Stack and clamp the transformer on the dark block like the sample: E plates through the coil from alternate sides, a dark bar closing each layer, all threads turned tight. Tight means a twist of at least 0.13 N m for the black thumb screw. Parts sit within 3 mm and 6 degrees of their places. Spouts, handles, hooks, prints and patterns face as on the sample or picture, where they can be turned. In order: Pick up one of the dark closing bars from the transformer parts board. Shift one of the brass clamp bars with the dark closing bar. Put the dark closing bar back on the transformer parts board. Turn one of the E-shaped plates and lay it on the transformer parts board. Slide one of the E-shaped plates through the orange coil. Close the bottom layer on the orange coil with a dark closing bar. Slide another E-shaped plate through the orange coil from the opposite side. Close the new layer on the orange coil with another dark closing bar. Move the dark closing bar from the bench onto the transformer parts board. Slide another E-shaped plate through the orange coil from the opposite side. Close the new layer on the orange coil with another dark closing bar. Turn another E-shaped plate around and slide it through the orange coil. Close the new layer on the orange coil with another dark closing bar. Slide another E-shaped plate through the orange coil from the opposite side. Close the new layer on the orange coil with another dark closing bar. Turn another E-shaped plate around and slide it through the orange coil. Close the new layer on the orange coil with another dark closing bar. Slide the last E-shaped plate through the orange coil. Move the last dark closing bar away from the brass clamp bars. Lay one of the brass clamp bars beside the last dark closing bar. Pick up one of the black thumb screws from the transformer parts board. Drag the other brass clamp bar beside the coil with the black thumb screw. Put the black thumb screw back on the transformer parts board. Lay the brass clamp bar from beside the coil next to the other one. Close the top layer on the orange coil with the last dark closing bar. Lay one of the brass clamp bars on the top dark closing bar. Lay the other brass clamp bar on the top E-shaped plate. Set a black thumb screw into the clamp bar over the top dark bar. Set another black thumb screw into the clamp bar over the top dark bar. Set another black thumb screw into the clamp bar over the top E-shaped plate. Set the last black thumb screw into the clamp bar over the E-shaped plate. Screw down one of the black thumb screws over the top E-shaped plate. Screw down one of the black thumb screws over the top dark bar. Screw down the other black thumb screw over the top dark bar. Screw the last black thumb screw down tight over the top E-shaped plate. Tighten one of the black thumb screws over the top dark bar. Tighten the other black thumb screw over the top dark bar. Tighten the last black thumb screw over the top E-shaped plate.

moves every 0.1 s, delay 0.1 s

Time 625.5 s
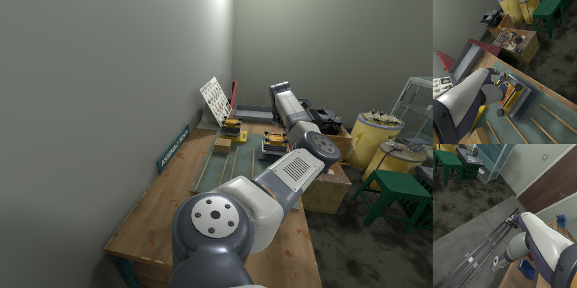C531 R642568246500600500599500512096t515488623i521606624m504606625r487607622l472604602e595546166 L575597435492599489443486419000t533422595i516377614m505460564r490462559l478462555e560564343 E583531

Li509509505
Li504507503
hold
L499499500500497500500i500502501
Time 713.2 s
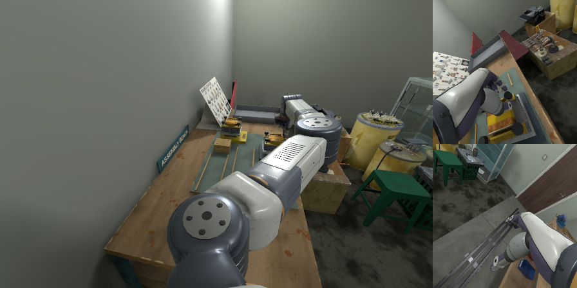C531 R642568246500600500599500512096t515488623i521606624m504606625r487607622l472604602e595546166 L586603450510599506491507401014t515474624i515432626m506457574r490460566l478461560e560554342 E583531

L499500499502456488500
L499500498502456488500e496511505
L499500499501459489500
L499500500501474493500
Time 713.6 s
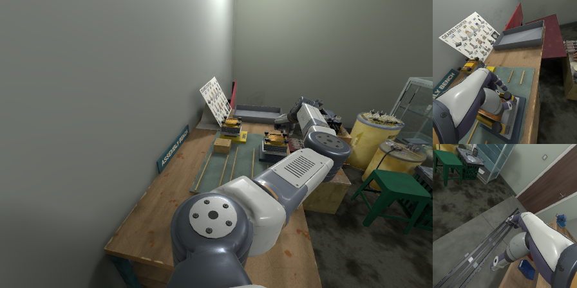C531 R642568246500600500599500512096t515488623i521606624m504606625r487607622l472604602e595546166 L586604449519596518551506414014t515474624i515432626m506457574r490460566l478461560e562562340 E583531

L499501500
L500500500500498499500
hold
hold
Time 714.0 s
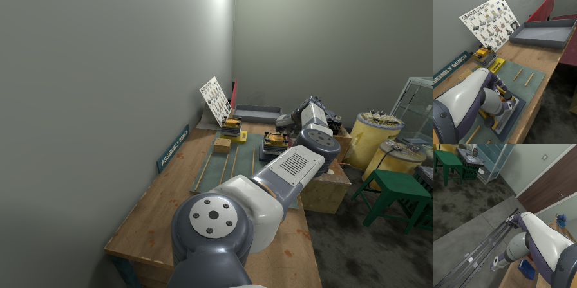C531 R642568246500600500599500512096t515488623i521606624m504606625r487607622l472604602e595546166 L586603449520595524570503429014t515474624i515432626m506457574r490460566l478461560e559562344 E583531

Lt500495500i500506500
L500500500500501500500
L500500500499502501500t500495500i500506500
Lt500495500i501506500
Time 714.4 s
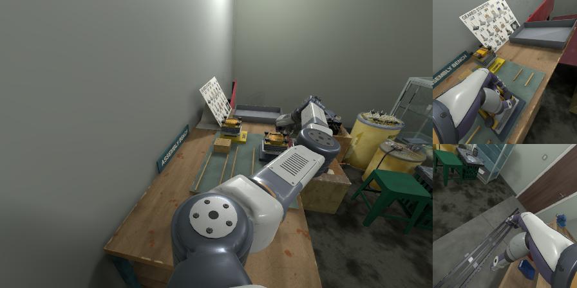C531 R642568246500600500599500512096t515488623i521606624m504606625r487607622l472604602e595546166 L586603449520595523569503428008t515470625i515436626m506457574r490460566l478461560e559561344 E583531

L500500500499501501500t500498500i500502500
L501500500499502501500t501489497i502512496m500500499r500500499l501500499
L501500501498506503500t502478491i504523490m500500497r500500497l501500497
L501500501496511505500t503470486i506531485
